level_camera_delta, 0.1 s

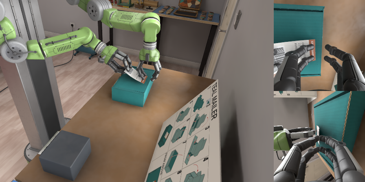R -14 473 855, 83 50 -24, -48 86 14, 0, tips 18 -6 146, 18 6 146, -18 6 145, -18 -6 145. L 90 492 826, 7 100 -1, 96 -7 -28, 29, tips 19 22 147, 18 -22 147, -18 -23 146, -18 22 146. Base. Camera 593, 4 58 82, 100 -6 0

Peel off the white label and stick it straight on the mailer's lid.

R500500500500500500500t500511495i500486493m500488494r500515492 L499514501499500499499t500500500i500500500m500500500r500500500 B500500500
